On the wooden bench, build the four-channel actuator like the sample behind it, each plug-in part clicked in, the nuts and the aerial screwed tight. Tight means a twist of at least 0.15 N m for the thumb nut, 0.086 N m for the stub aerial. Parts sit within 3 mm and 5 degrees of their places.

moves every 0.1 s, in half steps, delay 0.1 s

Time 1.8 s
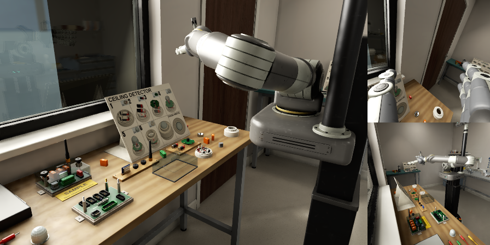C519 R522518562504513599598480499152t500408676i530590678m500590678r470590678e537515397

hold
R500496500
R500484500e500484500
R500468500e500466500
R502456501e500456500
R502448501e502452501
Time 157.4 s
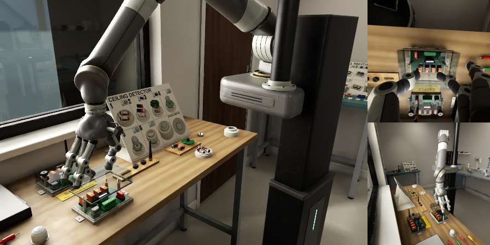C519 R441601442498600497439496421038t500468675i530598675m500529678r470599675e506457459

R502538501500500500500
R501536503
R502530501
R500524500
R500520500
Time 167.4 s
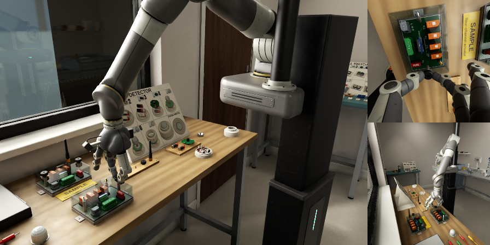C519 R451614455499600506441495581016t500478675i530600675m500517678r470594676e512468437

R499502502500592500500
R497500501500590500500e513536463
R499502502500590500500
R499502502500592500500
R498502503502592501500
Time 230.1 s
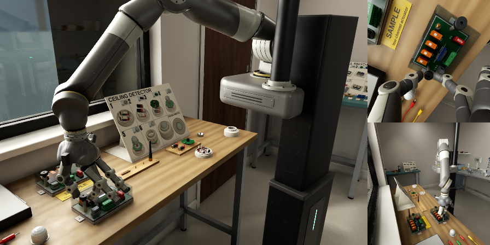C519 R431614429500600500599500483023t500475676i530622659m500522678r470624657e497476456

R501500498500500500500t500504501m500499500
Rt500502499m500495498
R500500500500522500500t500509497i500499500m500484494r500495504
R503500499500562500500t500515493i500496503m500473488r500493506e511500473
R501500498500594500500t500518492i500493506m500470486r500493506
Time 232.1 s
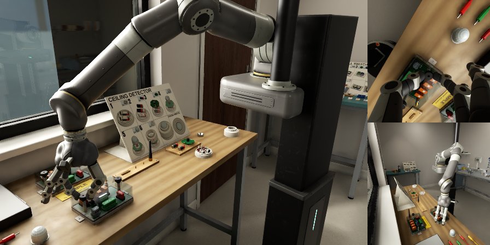C519 R431614428500600500401500514017t500479675i530598675m500519678r470594676e510486427

R502498504501604498500
R502498504500604500500e520532470
R503498502502604501500t500510496i500499500m500484494
R503498502502604501500t500501500i500499500m500499500
R503500502500584500500t500499500i500501500m500501500
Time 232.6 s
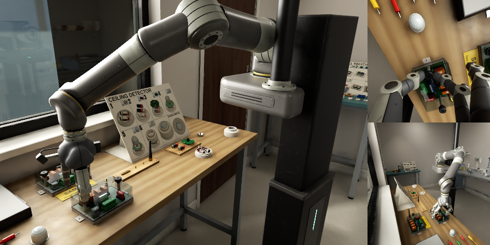C519 R431614428500600500459500591017t500478675i530597676m500519678r470595676e515495420

R503500502498542499500t500498500i500501500m500502500
R502500501500490500500t500497499m500503499
R500500500500438500500t500495499i500506497m500506499r500507497e493484510
R502500501500406500500t500495500i500515491m500505500r500518490
R502500501500396500500t500497500i500520487r500520489
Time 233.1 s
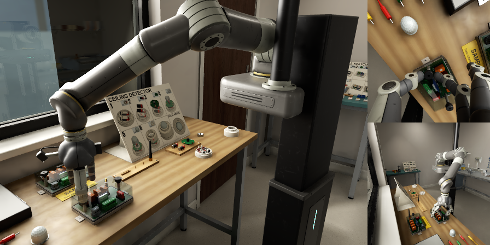C519 R431614429500600500465500594025t500475675i530599675m500523678r470596676e516496419

R500498500500396500500i500518487r500518488e484472523
R500498500500396500500i500512490r500514490
R502500501500396500500t500500501i500508493r500510492
R500498500500396500500i500505496e481476528
R500498500501396498500
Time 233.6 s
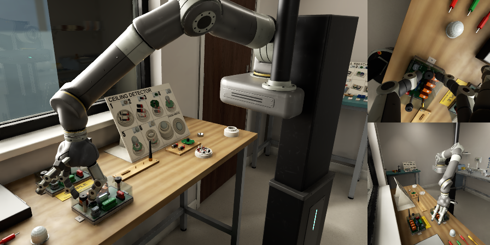C519 R431614429500600500401500512031t500472676i530622659m500526678r470623659e511487426

R500500500501396498500i500501499r500501499
R500500500500396500500e482480531
R502498501498396499500
R502498501500396500500
R499500502500396500500r500502498e486488529
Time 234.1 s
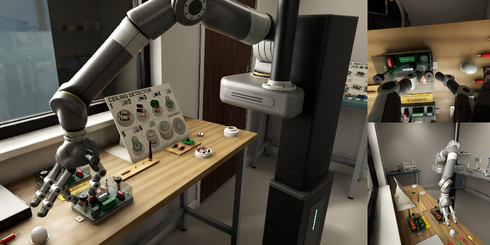C519 R431614428500600500429500429031t500472676i530624657m500526678r470623658e506481435

R502500501500398500500
R500498500500398500500
R502498501500396500500
R500500500500396500500
R500500500500396500500e483496532
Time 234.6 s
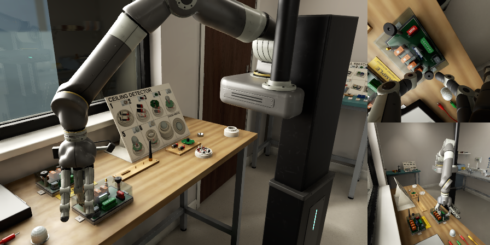C519 R431614429500600500522500402031t500472676i530624657m500526678r470623659e502477445

R500500500500396500500
R502500501500398500500t500506500m500495500r500502498
R501500503501398498500e485500533
R500500500499416497500t500506500m500495500
R501500498498458499500t500506500m500495500
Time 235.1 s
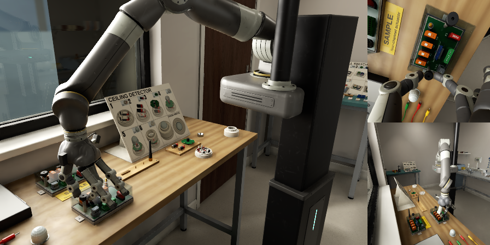C519 R431614429500600500596500473023t500476676i530624657m500522678r470622659e498476454

Rt500501500m500495500
Rt500504498i500500501m500494498r500502498
Rt500511495i500495504m500484493r500499500
R500500500500520500500t500519492i500493506m500475488r500496504
R500500500500562500500t500520491i500493506m500473487r500493506
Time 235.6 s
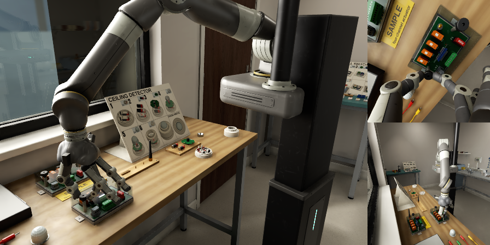C519 R431614429500600500598500482018t500478676i530622659m500519678r470619662e497476456

R500498500500594500500t500520492i500492506r500493505e516502462
R500498500502604501500i500492506m500473488r500493505
R500498500502604501500i500492506r500493505
R500498500500604500500i500492505r500493505
R500498500500604500500i500492505
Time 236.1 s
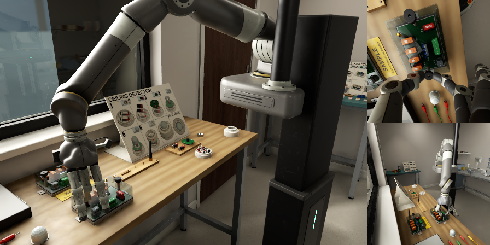C519 R431615429500600500547500412017t500479675i530611668m500519678r470610669e500477448

R500498500500604500500i500492505r500498501e519508460
R500498500502604501500i500492505r500501499
R499498502502604501500i500493504
R501498503500604500500r500498501
R501498503500604500500e519516465
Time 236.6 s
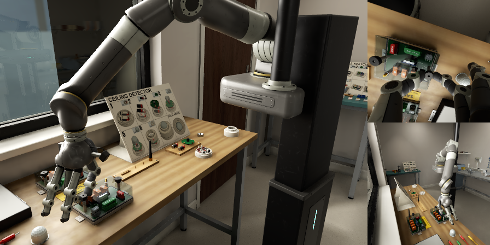C519 R431615428500600500451500413017t500479675i530599675m500519678r470607670e505480438

R501498503500604500500t500518493i500498500m500472487r500496502
R501498503502604501500r500496502
R501498503500604500500i500498501e521522466
R501498503500604500500i500498501r500496502
R501498503500604500500
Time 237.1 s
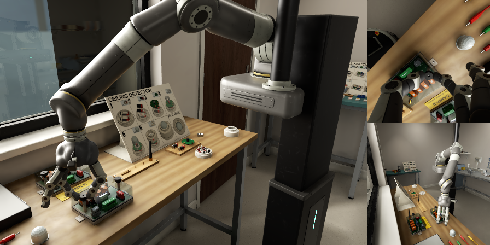C519 R431615428500600499400500495017t500479675i530597675m500519678r470602673e510485429

R501498503500604500500
R502498504501604498500r500497501e520530470
R502498504501604498500
R503498502500604500500t500511496m500484494r500499500
R503498502500604500500t500501500m500498500r500502499e517528478
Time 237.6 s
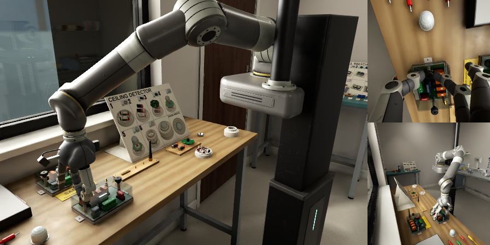C519 R431614428500600500442500581017t500479676i530595676m500519678r470597675e514493421

R503498502500584500500t500499500m500501500
R502498501502542501500t500498500m500503500
R502500501500490500500t500497499m500503499
R502500501500438500500t500495499i500507497m500505499r500507497
R501500503500406500500i500517491m500504500r500515491e486476517
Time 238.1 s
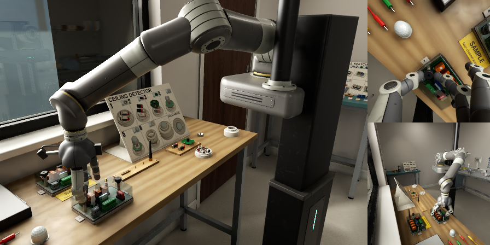C519 R431614429500600500474500597023t500476676i530595676m500522678r470599674e517497418

R500500500500396500500t500497500i500519489r500516490
R501500498500394500500i500516489r500516488
R500498500500394500500i500513490r500512490e483472525
R502498501500396500500i500511491r500508493
R502498501500396500500r500505496
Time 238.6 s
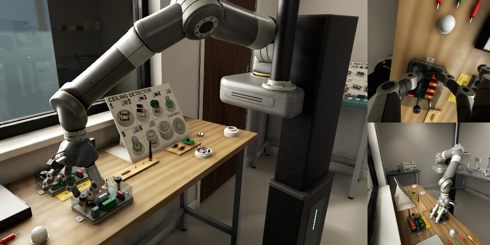C519 R431614429500600500405500531030t500472675i530618662m500525678r470621660e513489424

R502500501501396498500r500503498
R500500500501396498500i500502498e483482529
R500500500500396500500
R500500500500398500500
R499498502500398500500e483484532
